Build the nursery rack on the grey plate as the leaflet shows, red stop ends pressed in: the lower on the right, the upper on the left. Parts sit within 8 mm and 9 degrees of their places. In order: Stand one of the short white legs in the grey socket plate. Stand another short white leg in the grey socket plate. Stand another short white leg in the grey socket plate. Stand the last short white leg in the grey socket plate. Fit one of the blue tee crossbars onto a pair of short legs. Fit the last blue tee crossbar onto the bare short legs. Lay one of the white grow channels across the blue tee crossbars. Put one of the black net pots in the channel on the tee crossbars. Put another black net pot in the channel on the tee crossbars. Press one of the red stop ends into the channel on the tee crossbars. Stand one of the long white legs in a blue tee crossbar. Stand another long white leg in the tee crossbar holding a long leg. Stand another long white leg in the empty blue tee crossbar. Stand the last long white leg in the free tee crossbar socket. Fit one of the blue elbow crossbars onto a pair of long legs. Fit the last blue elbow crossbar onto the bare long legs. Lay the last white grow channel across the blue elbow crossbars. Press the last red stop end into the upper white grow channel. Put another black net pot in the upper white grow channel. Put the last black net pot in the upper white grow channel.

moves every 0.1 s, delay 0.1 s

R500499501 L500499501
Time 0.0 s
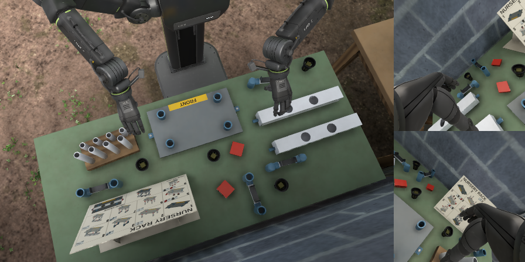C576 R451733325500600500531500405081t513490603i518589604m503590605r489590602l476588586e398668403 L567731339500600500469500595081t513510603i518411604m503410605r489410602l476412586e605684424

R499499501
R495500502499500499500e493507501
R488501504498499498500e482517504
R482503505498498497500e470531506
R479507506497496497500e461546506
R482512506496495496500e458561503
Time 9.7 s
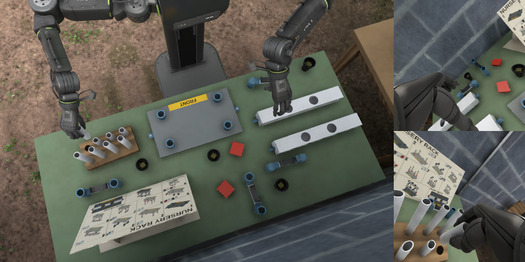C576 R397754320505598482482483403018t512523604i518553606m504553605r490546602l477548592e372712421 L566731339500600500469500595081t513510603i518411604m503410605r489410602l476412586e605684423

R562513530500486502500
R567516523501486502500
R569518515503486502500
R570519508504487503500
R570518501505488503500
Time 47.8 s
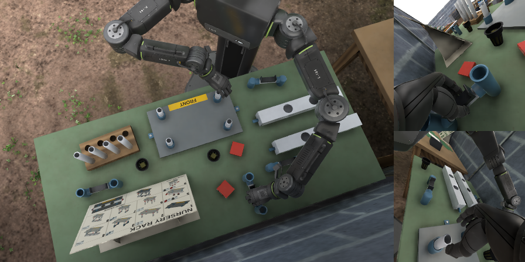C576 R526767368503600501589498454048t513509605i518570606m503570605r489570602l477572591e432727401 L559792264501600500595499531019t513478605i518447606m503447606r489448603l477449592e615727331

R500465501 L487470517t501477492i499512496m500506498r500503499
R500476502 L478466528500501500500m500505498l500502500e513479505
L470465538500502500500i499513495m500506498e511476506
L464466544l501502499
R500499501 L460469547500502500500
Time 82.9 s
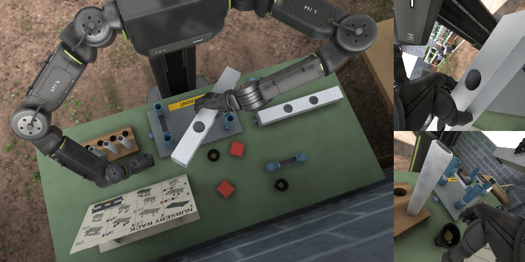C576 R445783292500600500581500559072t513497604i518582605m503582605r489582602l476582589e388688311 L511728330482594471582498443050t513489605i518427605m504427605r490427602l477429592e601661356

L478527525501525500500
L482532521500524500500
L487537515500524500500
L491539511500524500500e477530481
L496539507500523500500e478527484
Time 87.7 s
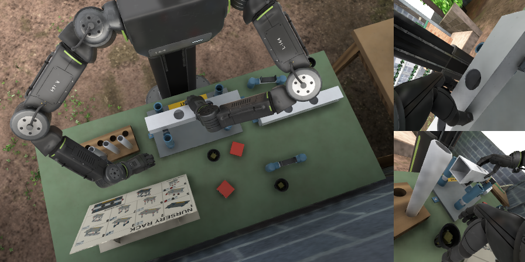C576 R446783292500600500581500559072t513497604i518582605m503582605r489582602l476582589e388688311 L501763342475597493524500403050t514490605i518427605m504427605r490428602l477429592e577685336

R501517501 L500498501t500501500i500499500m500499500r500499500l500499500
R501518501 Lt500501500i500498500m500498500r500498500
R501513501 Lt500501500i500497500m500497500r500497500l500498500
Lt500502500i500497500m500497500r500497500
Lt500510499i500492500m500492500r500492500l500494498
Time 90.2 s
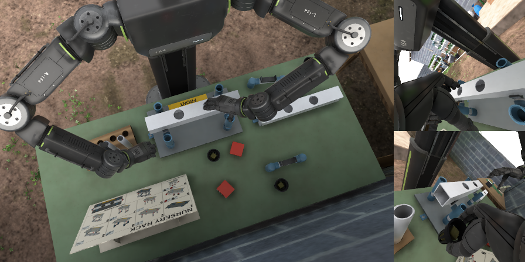C576 R453760301499600500582501558045t513511604i518570605m503569605r489564603l476565591e381677314 L523740333473595482582513444081t513510604i517416606m503412606r489411602l476413586e605673365

R542458537501501499500 L528484489503477503500e513491534
R547462535501501500500 L528485489503476503500e511492534
R551465533501501500500 L528485489502476504500
R554468531 L528485489502476504500
R556471530501501499500 L528485489502476504500
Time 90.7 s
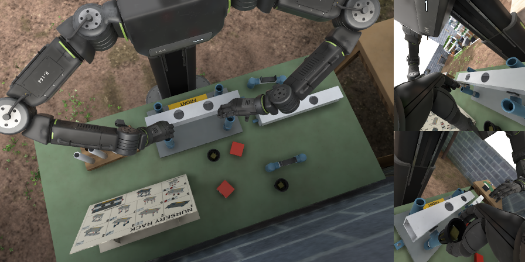C576 R471743315499600500582501557045t513511604i518570605m503569605r489564603l476565591e384673310 L535734328475594477595519475081t513510604i517416606m503412606r489411602l476413586e611669380

R557474530 L528484488503476503500
R557478531500501499500e557498468 L527484488503476503500
R556484534e563497470 L527484488503477503500
R553492537500501499500e564502475 L527484487502476504500
R549501540500501499500e564512482 L527484487502476504500
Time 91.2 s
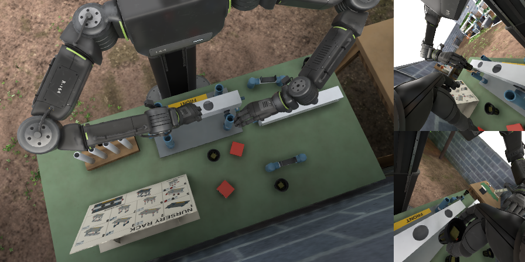C576 R495734328499600501583501556045t513511604i518570605m503569605r489564603l476565591e405672296 L547728322479594474597524510081t513510604i517416606m503412606r489411602l476413586e613667393

R542510543 L527484486502476503500
R537517543500501499500 L527484486503476503500
R528522537t499509499i499494500 L526484485503476503500
R519524526500501499500 L525483484503476504500
R509519515 L525483484503476504500
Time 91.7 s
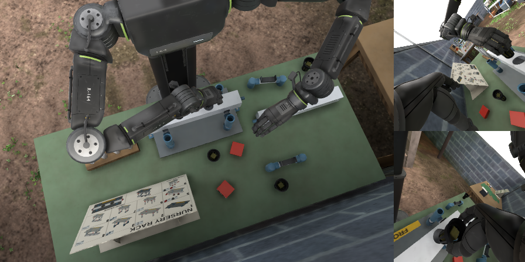C576 R512739344499600501583500555045t513511604i518570605m503569605r489564603l476565591e430680291 L559721315484594471586528543081t513510604i517416606m503412606r489411602l476413586e613666402

R503512507 L524483483502476503500
L524483482502477503500
L524483481502476503500
L524483481503476504500
L524483479503476504500
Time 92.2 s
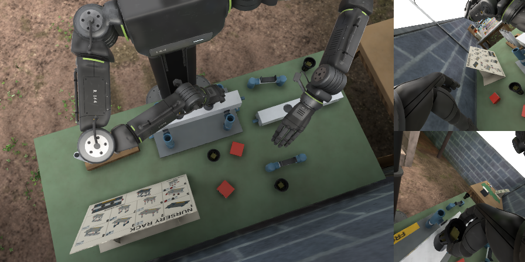C576 R514743347500600500584500555045t512511604i517570605m503569605r489564603l476565591e434685293 L570714308489595470564529571081t513510604i517416606m503412606r489411602l476413586e613664405

L523482478503476503500e500492492
L522482477502476503500e500491489
L521482477502476503500e500489486
L521482477502476503500
L521483477502476503500
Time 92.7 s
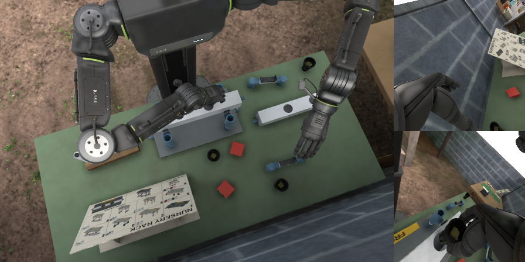C576 R514743347500600500584500555045t512511604i517570605m503569605r489564603l476565591e434685293 L581708298494596472535529589081t513510604i517416606m503412606r489411602l476413586e613662402

L521485477502477503500
L518489480502480503500
L513496485502484502500
L507500491501490501500
L503501496
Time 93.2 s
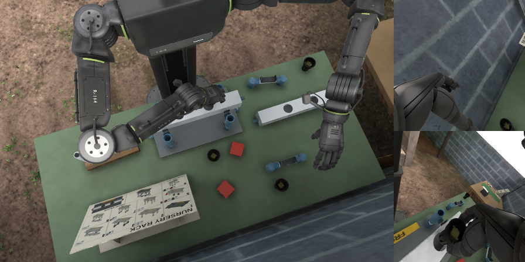C576 R514743347500600500584500555045t512511604i517570605m503569605r489564603l476565591e434685293 L589703289498597474507526596081t513510604i517416606m503412606r489411602l476413586e613659395

hold
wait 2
Rt501509499
hold
R497499500 L497499501
R497500500 L496499501
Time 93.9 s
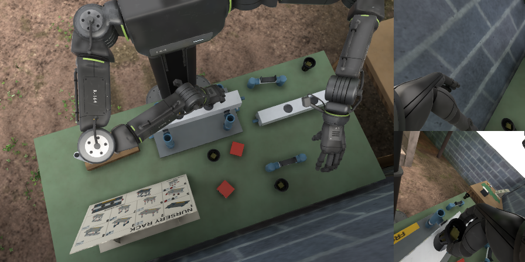C576 R514743347500600500584500555045t513511604i517570605m503569605r489564603l476565591e434685293 L589704289499597474504526596081t513510604i517416606m503412606r489411602l476413586e613659394

hold
hold
hold
hold
R498502500498500499500
R497504499
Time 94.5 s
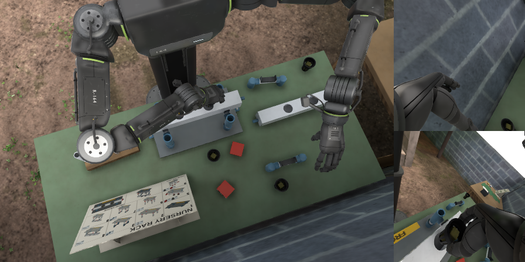C576 R514743346500600500584500555045t513511604i517570605m503569605r489564603l476565591e434685293 L589704289499597474504526596081t513510604i517416606m503412606r489411602l476413586e613659394

R497507499498500499500
R498508500
R498509501
R498510501
R498513501
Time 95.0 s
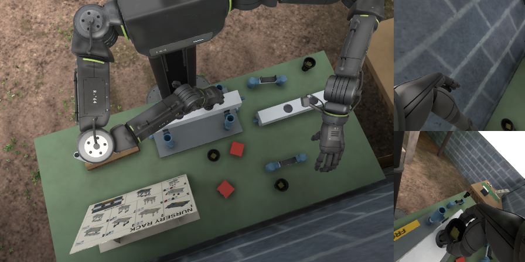C576 R513746346501600498584500555045t513511604i517570605m503569605r489564603l476565591e433687293 L589704289499597474504526596081t513510604i517416606m503412606r489411602l476413586e613659394

R499515501
R499517501
R499518500
R499518500
R499517501
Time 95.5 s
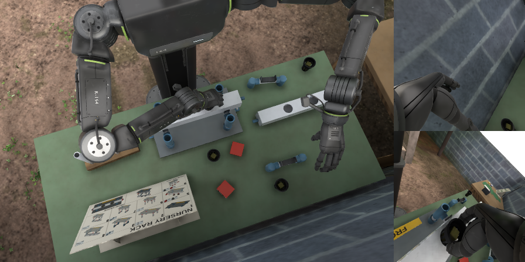C576 R513753346501600498584500555045t513511604i517570605m503569605r489564603l476565591e433691295 L589704289499597474504526596081t513510604i517416606m503412606r489411602l476413586e613659394

R499512501
hold
hold
hold
hold
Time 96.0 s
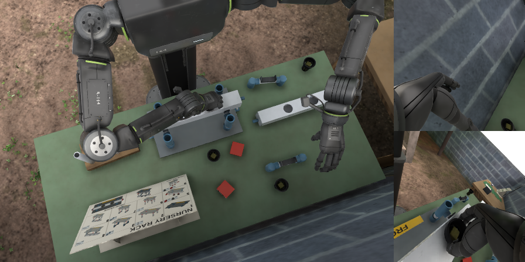C576 R513757346501600498584500555045t513511604i517570605m503569605r489564603l476565591e433694296 L589704289499597474504526596081t513510604i517416606m503412606r489411602l476413586e613659394

R498499501t500505500i500497500m500498500
R499498501t499500500i500499500m500499500
Rt500499500i500501500m500501500r500501500l500501500
R499496500t500499500i500502500m500502500r500502500l500502500
R499491500t500498500i500503500m500503500r500503500l500503500
R499486499t500497500i500503500m500503500r500504500l500504500
R501486494t500491500i500508500m500508500r500513500l500509500
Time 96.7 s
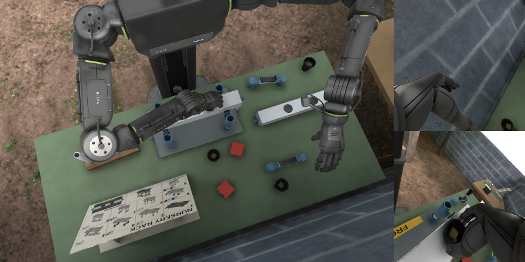C576 R513756346500600498584501555050t512509604i517572605m503571605r489566603l476567592e433693295 L589704289499597474504526596081t513510604i517416606m503412606r489411602l476413586e613659394

R503490486t500488500i500511500m500511500r500517500l501513498e502482493
R506500473500499500500i500507500m500509500r500513499l500512497e503480493
R507509463i500503500
R506517453500499500500
R502522448500499500500
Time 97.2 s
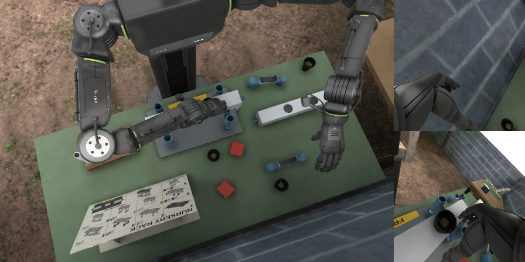C576 R515755336500600499583501555073t512496604i517582605m503582605r489582602l477582589e433687293 L589704289499597474504526596081t513510604i517416606m503412606r489411602l476413586e613659394

R498527445500498500500
R495531446
R499534448
R504535451500499500500
R508537457
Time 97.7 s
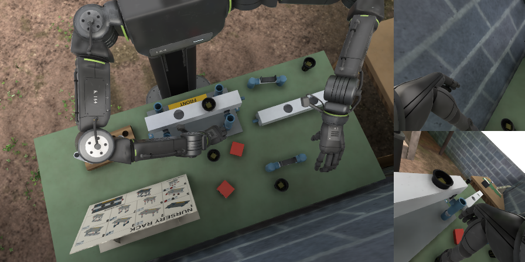C576 R516767314500600499582501557073t512496604i517582605m503582605r489582602l476582589e432687293 L589704289499597474504526596081t513510604i517416606m503412606r489411602l476413586e613658394

R509537465
R507534477
R503528488
R500518496
hold
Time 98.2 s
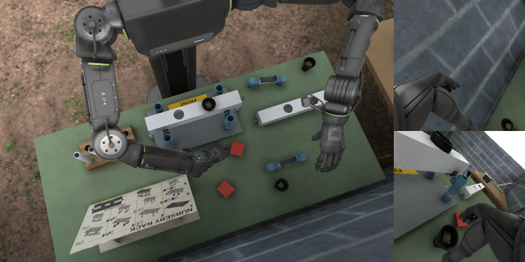C576 R519781302500600500582500558073t512496604i517582605m503582605r489582602l476582589e438699298 L589704289499597474504526596081t513510604i517416606m503412606r489411602l476413586e613659394

hold
hold
R500500501500499500500
hold
hold
hold
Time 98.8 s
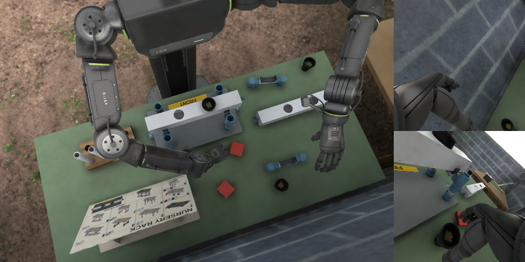C576 R519783302500600500581500558073t512496604i517582605m503582605r489582602l476582589e439701299 L589704289499597474504526596081t513510604i517416606m503412606r489411602l476413586e613659394

R499505501
R499511501
R500517501
R500518501
R499513501e507507505
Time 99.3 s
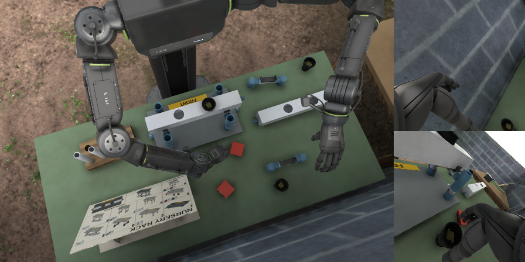C576 R519786302500600500581500558073t512496604i517582605m503582605r489582602l476582589e440703301 L589704289499597474504526596081t513510604i517416606m503412606r489411602l476413586e613658394

hold
hold
hold
hold
R499500501t500506500i500494500m500495500r500493500l500495502
R499501501t500512500i500489500m500489500r500488500l500490503
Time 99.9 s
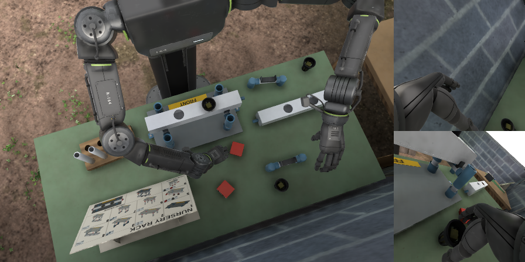C576 R519789302500600500581500558073t512496604i517582605m503582605r489582602l476582589e442705302 L589704289499597474504526596081t513510604i517416606m503412606r489411602l476413586e613658394

Rt500512500i500488500m500488500r500487500l500490503
Rt500511500i500488500m500488500r500488500l500492501
Rt500502500i500499500m500499500r500495500l500495500
R499498501t501506500i500497500m500499500r500497500l500495500
R498490501t501509500i500497500
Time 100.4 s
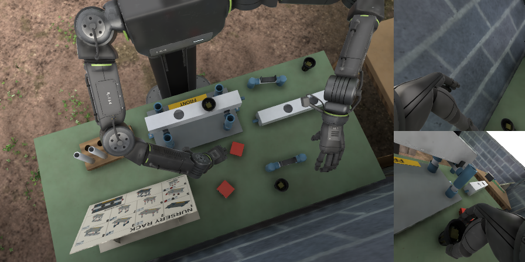C576 R519790302500600500581500558047t512509605i517569605m503569605r489566602l477570592e442705302 L589704289499597474504526596081t513510604i517416606m503412606r489411602l476413586e613658394

R497479501
R494465505t500508499i500493499m500497499r500498500l500498500
R489455510500501499500m500496499r500497500e478468482
R481449516l500498500
R474447522501502500500t500509499
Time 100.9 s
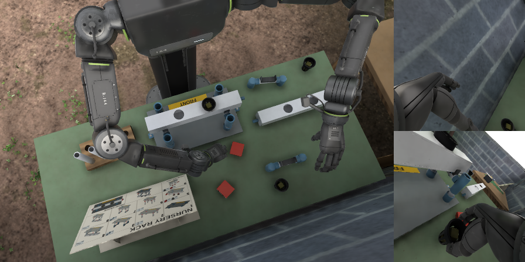C576 R518780303500600499581501558046t513511605i518569605m503569605r489564602l477566592e437699298 L589704289499597474504526596081t513510604i517416606m503412606r489411602l476413586e613658394

R470447527m501498500
R469447530
R469448532501501500500e466462495
R469449534
R469451535501501500500
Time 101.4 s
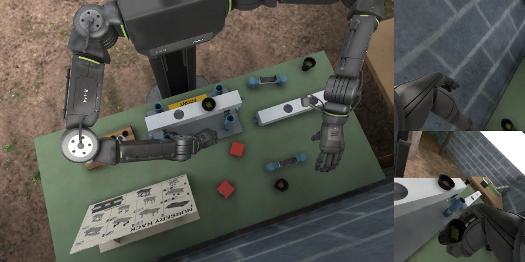C576 R507758313500600499583500556045t512511604i518569605m504569605r489563602l477565592e422682293 L589704289499597474504526596081t513510604i517416606m503412606r489411602l476413586e613659394

R468454536501501501500
R467460537
R466469538501501500500
R467484536501501500500
R470497533t502509499m499498500
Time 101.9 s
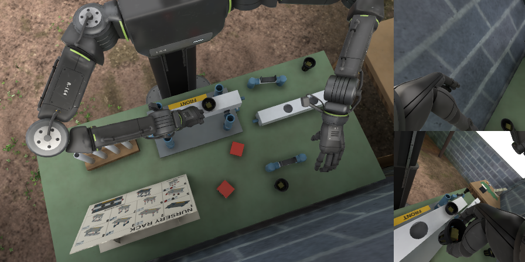C576 R494740328500600499583500555045t512511604i518569605m504569605r489563602l477565592e408671295 L589704289499597474504526596081t513510604i517416606m503412606r489411602l476413586e613659394

R477509525
R484514516e493509506
R492512509
R496507505
hold
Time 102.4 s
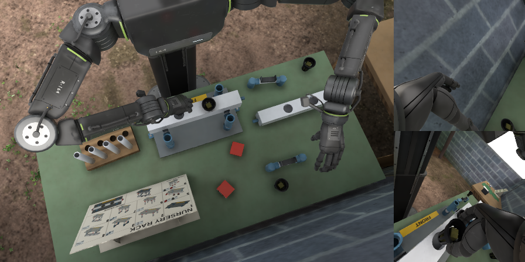C576 R485742337500600500584500554045t513511604i518569605m503569605r489563602l477565592e401674299 L589704289499597474504526596081t513510604i517416606m503412606r489411602l476413586e613658394

hold
hold
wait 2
R499501500498501500500t499508499m501498500
R499502499497501500500
R498503499496500500500
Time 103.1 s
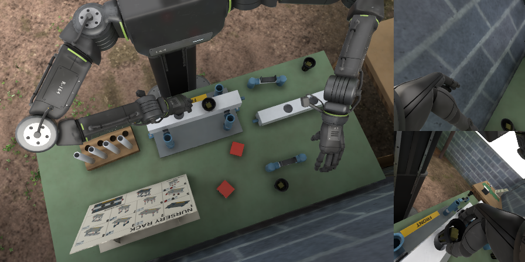C576 R485743337500600500584500554045t513511604i518569605m503569605r489563602l477565592e401674299 L589704289499597474504526596081t513510604i517416606m503412606r489411602l476413586e613658394

R498503499495500500500
R498505500
R498508501
R499509501
R499510501t501509499
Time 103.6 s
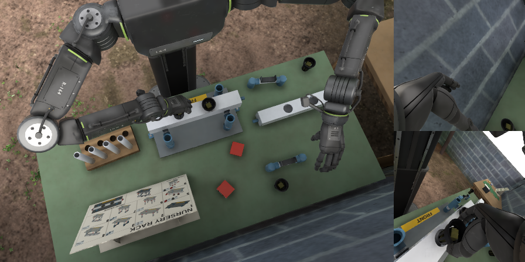C576 R484745337500600495584503554046t512511604i518569605m504569605r489563602l477565592e401676299 L589704289499597474504526596081t513510604i517416606m503412606r489411602l476413586e613658394

R499512501
R499516501
R499518501
R499518501
R499518501
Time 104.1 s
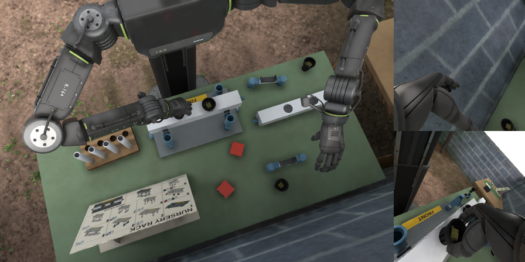C576 R484751337500600495584503554045t512511604i518569605m504569605r489563602l477565592e401680300 L589704289499597474504526596081t513510604i517416606m503412606r489411602l476413586e613658394

R499517501
R499512501
Rt502508499m500497499
hold
hold
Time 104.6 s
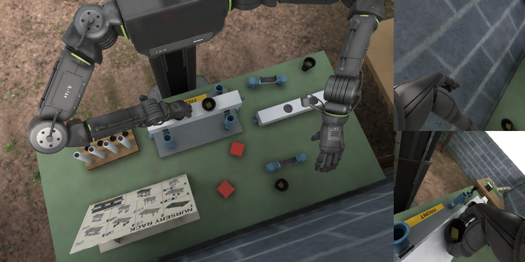C576 R484757337500600495584503554045t512511604i518569605m504569605r489563602l477565592e402683300 L589704289499597474504526596081t513510604i517416606m503412606r489411602l476413586e613658394

Rt501507500i500495500m500499500
R499499500t500502500i500499500
R499498500t499500500i500501500m500501500r500501500l500501500
R499497501t499499500i500501500m500502500r500502500l500502500
R500491501t500498500i500502500m500502500r500503500l500503500
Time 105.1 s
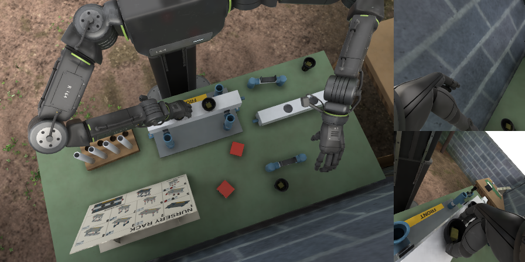C576 R484757337500600494584503554047t513509604i518570605m503569605r489563602l477565592e402683300 L589704289499597474504526596081t513510604i517416606m503412606r489411602l476413586e613658394

R501485500500501500500t500497500i500503500m500503500r500503500l500503500
R508485494501504500500t500494500i500505500m500506500r500507500l500507500
R517491487503507501500t500490500i500510500m500511500r500515500l500512498
R530503478504512501500t500486500i500512500m500515500r500517500l500514496
R542513472506516500500t500488499r500516500l500511496
